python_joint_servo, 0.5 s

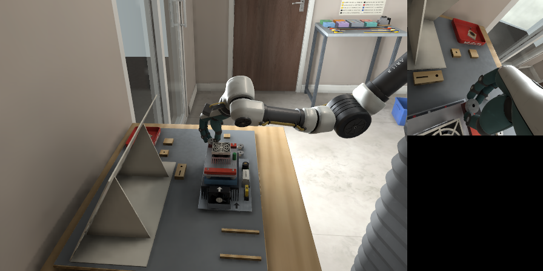R joints 28 13 75 -20 -84 57, 543 -417 953, 0 0 -100, 47 -88 0, 19, tips 15 29 124, 24 63 125, 6 64 125, -10 42 56, -22 42 51. Torso joints 453. Base. Camera 728 378 1466, -17 -84 -52, -98 21 -2
arm.servo_j([0.496, 0.221, 1.309, -0.345, -1.459, 0.987])
arm.gripper.move(0.019)
arm.move_thumb(0.015, 0.029, 0.124)
arm.move_index(0.024, 0.063, 0.125)
arm.move_middle(0.006, 0.064, 0.125)
arm.move_ring(-0.010, 0.042, 0.056)
arm.move_little(-0.022, 0.042, 0.051)
torso.move(0.453)
base.move(0.000, 0.000, 0.000)

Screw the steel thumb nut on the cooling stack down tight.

arm.servo_j([0.372, 0.498, 1.494, 0.489, -1.234, -0.008])
arm.gripper.move(0.022)
arm.move_thumb(0.015, 0.028, 0.124)
arm.move_index(0.024, 0.064, 0.125)
arm.move_middle(0.006, 0.065, 0.125)
arm.move_ring(-0.010, 0.042, 0.060)
arm.move_little(-0.021, 0.039, 0.054)
